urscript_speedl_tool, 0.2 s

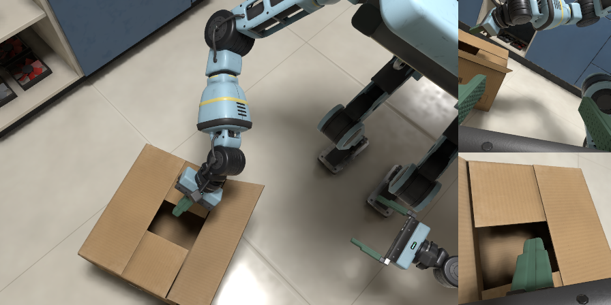R -105 1009 310, -59 72 -37, -80 -45 40, 0. L 361 917 260, -81 7 58, 55 -25 80, 110. Camera 1332, 3 90 43, 100 -3 0

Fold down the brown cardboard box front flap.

speedl(in_tool([0.121, -0.159, -0.133, 0.02, 0.01, -0.02]), a=5) # right
rq_move(255) # right
speedl(in_tool([0.000, 0.000, 0.000, 0.00, 0.00, 0.00]), a=5) # left
rq_move(0) # left
